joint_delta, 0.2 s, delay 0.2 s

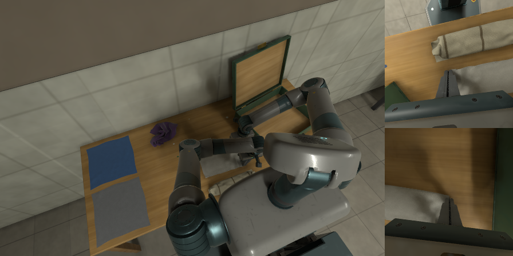R joints 77 40 -121 112 66 -55 -94, 458 -200 14, -5 8 -100, -9 -99 -7, 3. L joints 55 -12 -103 90 54 -90 101, 354 -191 14, 6 7 -100, 9 99 7, 2. Torso joints 842. Base. Camera 5 231 1168, 51 -17 -84, -37 -93 -4

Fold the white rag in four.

R504492499503497485513501 L502508503514497503503499
